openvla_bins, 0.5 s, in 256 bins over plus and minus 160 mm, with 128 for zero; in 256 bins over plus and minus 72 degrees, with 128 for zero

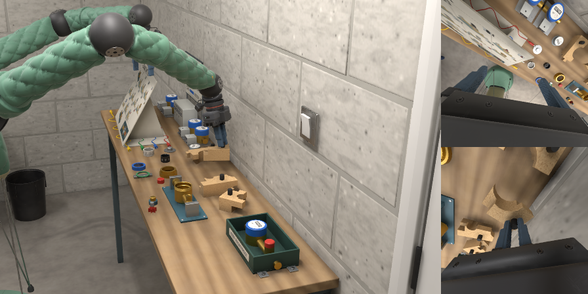R 7 -16 1900, 21 95 22, 52 -30 80, 15. L -304 -303 2107, 0 94 35, 60 28 -75, 110. Camera 764, 0 -94 -35

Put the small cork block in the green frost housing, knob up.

140 128 57 129 94 115 0 128 128 128 128 128 128 255
